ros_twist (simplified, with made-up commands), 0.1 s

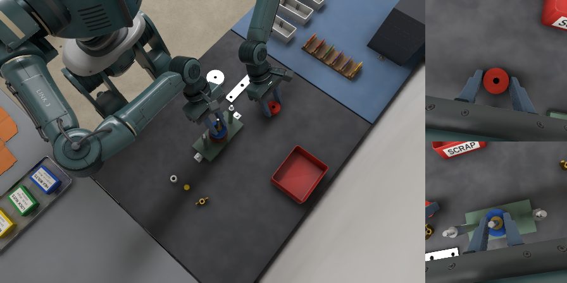R 455 -10 78, 49 -1 -87, -1 -100 0, 27. L 527 174 16, 51 0 -86, 0 -100 0, 48. Base. Camera 677 -271 864, -24 26 -94, 76 65 -2

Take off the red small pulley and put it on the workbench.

right_twist: {linear: {x: 0.000, y: 0.000, z: 0.000}, angular: {x: 0.00, y: 0.00, z: 0.00}}
right_gripper: {position: 0.011}
left_twist: {linear: {x: 0.000, y: 0.000, z: 0.000}, angular: {x: 0.00, y: -0.01, z: -0.03}}
left_gripper: {position: 0.053}
cmd_vel: {linear: {x: 0.000, y: 0.000}, angular: {z: 0.00}}
